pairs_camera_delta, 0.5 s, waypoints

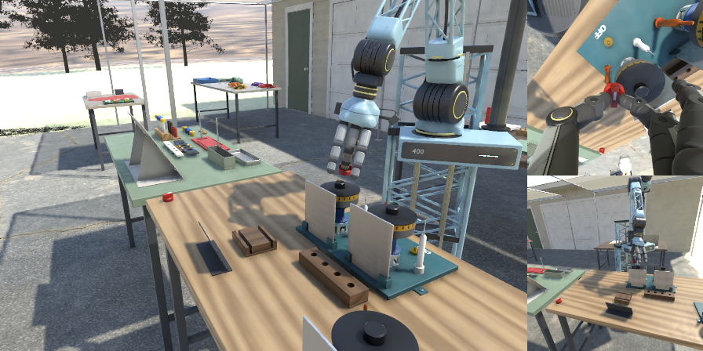R 231 -40 988, -17 93 32, -31 26 -92, 8, tips 0 -18 176, 30 95 176, 0 13 178, -30 96 176. Base. Camera 1362, -3 -94 -33

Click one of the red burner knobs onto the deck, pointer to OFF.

position x=+45 y=+9 z=-1 rotation rx=-0.8 ry=-33.5 rz=-12.4 grip=-8 thumb thumb_x=+0 thumb_y=+11 thumb_z=-4 index index_x=+0 index_y=+0 index_z=+0 middle middle_x=+0 middle_y=-16 middle_z=-6 ring ring_x=+0 ring_y=-2 ring_z=+0 | base forward=+0 left=+0 turn_left=+0.0
